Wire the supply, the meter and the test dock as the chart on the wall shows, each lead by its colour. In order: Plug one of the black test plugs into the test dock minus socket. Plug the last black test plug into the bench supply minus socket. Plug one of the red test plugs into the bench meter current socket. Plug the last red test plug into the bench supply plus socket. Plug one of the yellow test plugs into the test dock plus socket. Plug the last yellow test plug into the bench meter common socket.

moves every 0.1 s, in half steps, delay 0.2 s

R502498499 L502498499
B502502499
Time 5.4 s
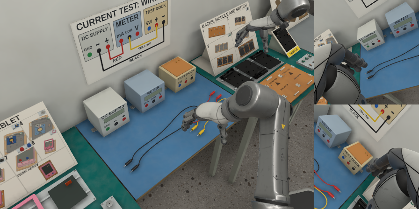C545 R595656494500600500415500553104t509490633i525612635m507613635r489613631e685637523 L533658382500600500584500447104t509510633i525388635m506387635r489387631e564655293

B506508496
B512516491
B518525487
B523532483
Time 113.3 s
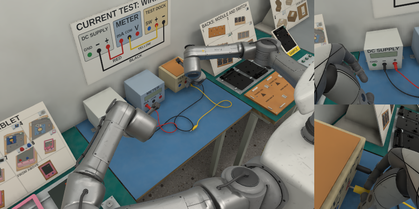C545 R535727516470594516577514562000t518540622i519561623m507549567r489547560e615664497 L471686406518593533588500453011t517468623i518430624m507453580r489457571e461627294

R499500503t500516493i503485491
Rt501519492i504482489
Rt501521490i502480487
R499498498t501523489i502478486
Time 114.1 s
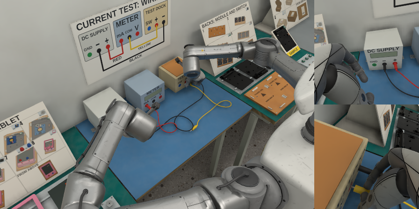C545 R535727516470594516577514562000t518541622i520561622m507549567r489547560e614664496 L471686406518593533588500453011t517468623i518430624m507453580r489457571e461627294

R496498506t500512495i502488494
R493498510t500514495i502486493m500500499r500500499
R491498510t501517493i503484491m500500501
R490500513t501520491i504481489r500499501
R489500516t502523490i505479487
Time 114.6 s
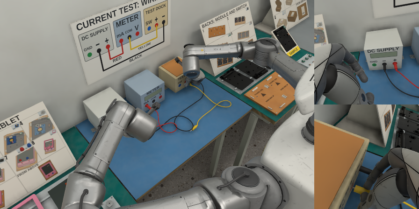C545 R534727517470594516577514562000t518540622i519561622m507549566r489547559e613663496 L471685406518593533588500453011t517468623i518430624m507453580r489457571e461627294

R489500516t502526488i505476485
Rt502527486i506475483
Rt503527486i505475484
Rt503527486
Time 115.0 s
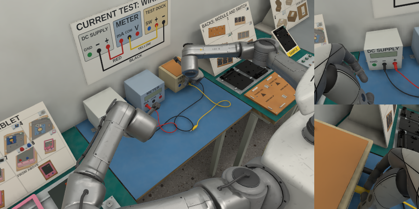C545 R533727518470594516577514562000t518541622i519561622m507549567r489547560e612664496 L471685406518593533588500452011t517468623i518430624m507453580r489457571e461627294

Rt503527486
R498498505t503527486
R504498498t503527486
R507498495t503527486
Rt503525488i505477486
Rt501512496i502489495
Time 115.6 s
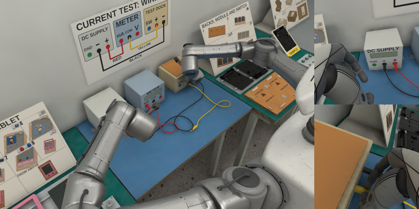C545 R533727518470594516577514562000t518541622i520561623m507549567r489547560e613663496 L471686406518593533588500453011t517468623i518430624m507453580r489457571e461627294

Rt500499500i500499500
R502500499i500501500 L504498498
R500500500
Rt500500499i500501499
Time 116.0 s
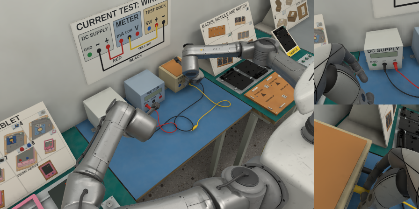C545 R534727518470594516577514562000t518540622i520562623m507549567r489547560e613663496 L471686406518593533588500453011t517468623i518430624m507453580r489457571e461627294

Ri500500499
R504496498t499496500i500503500
R505490498t499492500i499507500m500499505r500498505
R510482493500498500500i499507501m500497508
R517474488502494499500i499504501m500500508r500499507
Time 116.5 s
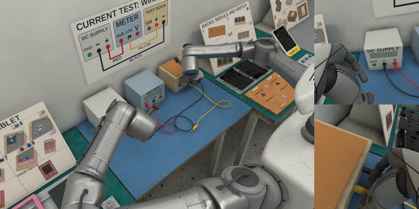C545 R533727518470594516577514562002t518538622i519564623m507549567r489547560e613663496 L471686406518593533588500453011t517468623i518430624m507453580r489457571e461627294

R524468481502486499500t500499501m500500507r500499506
R530466474502478499500m500500505r500499506
R533468466502470499500m500499504
R533470461502466499500
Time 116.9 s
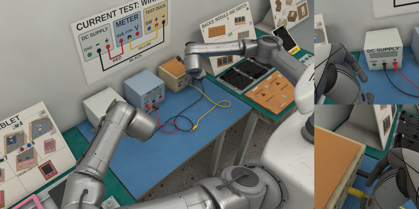C545 R536722515469594516574513566012t517531622i518570624m507548576r489545567e617660497 L471686406518593533588500452011t517468623i518430624m507453580r489457571e461627294

R529476457502462499500
R522482451502462499500
R514492443502462499500
R506498440502462499500
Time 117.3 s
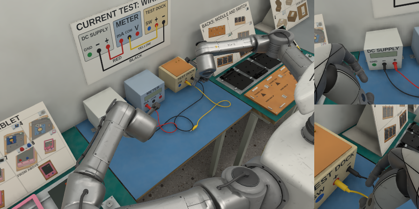C545 R542716507467594510556511582011t517532623i518570624m507547580r489544571e627655499 L471686406518593533588500452011t517468623i518430624m507453580r489457571e461627294

R500502436502460499500
R499504433503460501500
R499504433503462501500
R497504434503462501500
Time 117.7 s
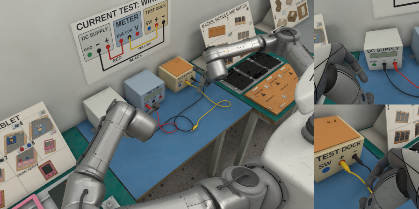C545 R544715495465594503531509595011t517532623i518570624m507547580r489544571e632653500 L471686406518593533588500452011t517468623i518430624m507453580r489457571e461627294

R497504434503462501500
R497504434503460501500
R499504433503460501500
R499504433501462502500
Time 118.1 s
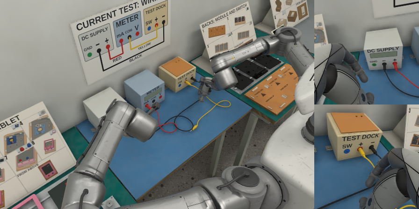C545 R543717480465594495503506600011t517532623i518570624m507547580r489544571e633653500 L471686406518593533588500452011t517468623i518430624m507453580r489457571e461627294

R497506434501462502500
R496506436502462504500
R497508443502460504500
R496514451502460504500
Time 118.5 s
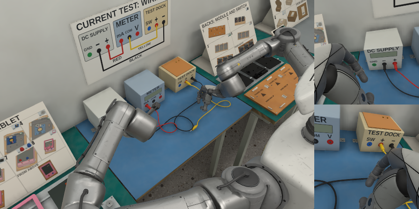C545 R542718466467594488475504597011t517532623i518570624m507547580r489544571e633654500 L471686406518593533588500453011t517468623i518430624m507453580r489457571e461627294

R494522466501462502500
R493526479499462503500
R493528488500464504500
R494526492500468504500
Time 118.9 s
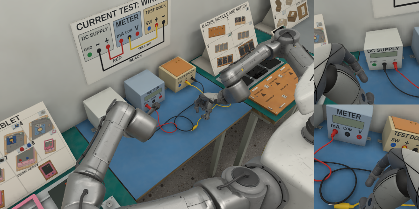C545 R541721455470593480449502586011t517532623i518570624m507547580r489544571e633655500 L471686406518593533588500453011t517468623i518430624m507453580r489457571e461627294

R496520495502476504500
R497512499501484502500
R500506500
R502502499498498501500
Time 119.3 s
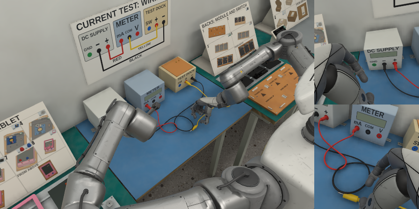C545 R540727453473593474430500572011t517532623i518570624m507547580r489544571e637657500 L471686406518593533588500453011t517468623i518430624m507453580r489457571e461627294

R502500499
hold
Rt500501500i500499500
R502504499t500502500
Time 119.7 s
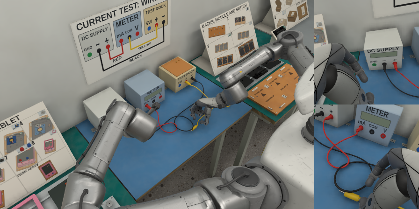C545 R539728453474593473428500569011t517532623i518570624m507547580r489544571e638657500 L471686406518593533588500453011t517468623i518430624m507453580r489457571e461627294

R502510499500502500500t501507498i501493498m500500499r500500499
R502520499t500502500i500498500m500500501r500500501
R502526499500504500500t500499500
R501526497t500498501r500500501
R498520496
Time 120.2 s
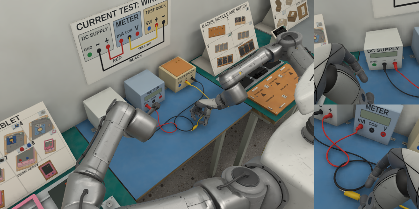C545 R539730453474593473429500570004t517536622i519566623m507547579r489544571e638659499 L471686406518593533588500453011t517468623i518430624m507453580r489457571e461627294

R495512493
R493504490i500499500
R491500489
R491500489
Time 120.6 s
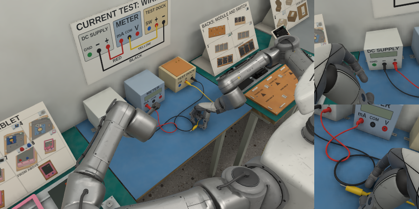C545 R539735452474593473430501571007t517534622i518568624m507547580r489544572e636663499 L471686406518593533588500453011t517468623i518430624m507453580r489457571e461627294

R494502492
R498502495
R501502497
hold
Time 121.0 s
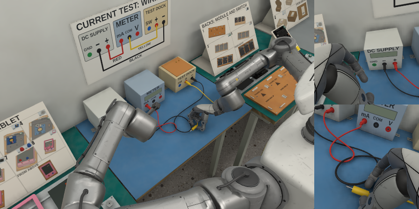C545 R537735450474593473430500571007t517534622i518567624m507547580r489544572e633665499 L471686406518593533588500453011t517468623i518430624m507453580r489457571e461627294

Rt500503500i500497500
Rt501505500i501495500
Rt501505500
Rt501505500i501495500
Rt500502499i500498499
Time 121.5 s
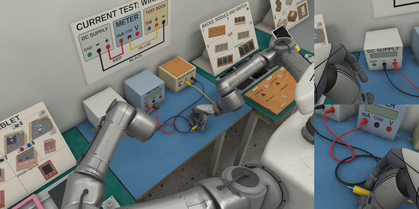C545 R536735450473593473430500571003t517536622i519565624m507547580r489544572e633665499 L471686406518593533588500453011t517468623i518430624m507453580r489457571e461627294

Rt501513495i502488494m500500498r500500498
Rt502523489i504478486m500500496r500500497
Rt503528486i505474483r500500497
Rt502521490i504480488m500500496r500500497
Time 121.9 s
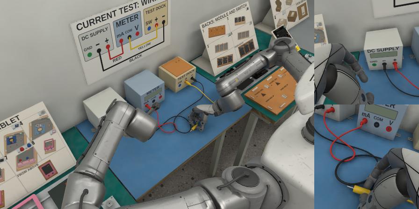C545 R536736450474593473430500571000t518539622i519562623m507547580r489544571e633665499 L471686406518593533588500453011t517468623i518430624m507453580r489457571e461627294

Rt501516494i502485492m500500497r500500497
Rt501512496i502489495m500500497r500500497
Rt501513496m500500497r500500497
Rt501513495i502488494m500500497r500501497
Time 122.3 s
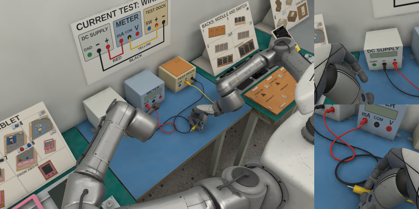C545 R536736450473593473430500571000t518540622i519561623m507547575r489544567e633665499 L471686406518593533588500453011t517468623i518430624m507453580r489457571e461627294

Rt502518492i503484491m500500497r500501497
R501496497t502520491i503482489m500500497r500501497
R502490499500502500500t501514494i503487493m500500497r500501497
R502482499500506500500t501512495i502488494m500501497
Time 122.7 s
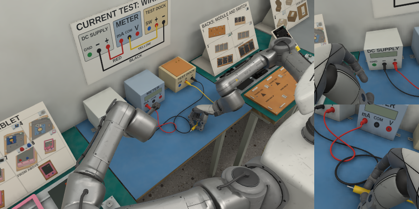C545 R536735450473593473430500571000t518540622i519561623m507547571r489545563e633665499 L471686406518593533588500453011t517468623i518430624m507453580r489457571e461627294

R502476499500514500500t501512495r500501499
R500470500499522498500t501513495m500502499r500501499
R496468502497528497500t501515494i503486493m500501500
R489470505497534497500t501518493i503484491
